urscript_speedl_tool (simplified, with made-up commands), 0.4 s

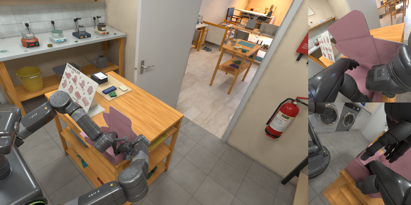R -83 938 647, 0 100 1, -90 -1 43, 3, tips 15 43 123, 20 62 124, 3 59 123, -12 57 120, -27 61 109. L -131 851 672, 18 97 14, 17 11 -98, 96, tips 15 12 123, 21 -105 124, 4 -106 125, -13 -107 122, -28 -104 102. Base. Camera 1807, 7 60 79, 99 -11 0

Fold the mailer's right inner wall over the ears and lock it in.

right: speedl(in_tool([0.001, 0.001, -0.001, 0.00, 0.00, 0.00]), a=5)
right: rq_move(255)
right: set_thumb([0.000, 0.000, 0.000])
right: set_index([0.000, 0.000, 0.000])
right: set_middle([0.000, 0.000, 0.000])
right: set_ring([0.000, 0.000, 0.000])
right: set_little([0.000, 0.000, 0.000])
left: speedl(in_tool([-0.012, 0.006, 0.042, 0.02, 0.01, 0.00]), a=5)
left: rq_move(0)
left: set_thumb([0.000, 0.000, 0.000])
left: set_index([0.000, 0.000, 0.000])
left: set_middle([0.000, 0.000, 0.000])
left: set_ring([0.000, 0.000, 0.000])
left: set_little([0.000, 0.000, 0.000])
set_base([0.000, 0.000, 0.000])
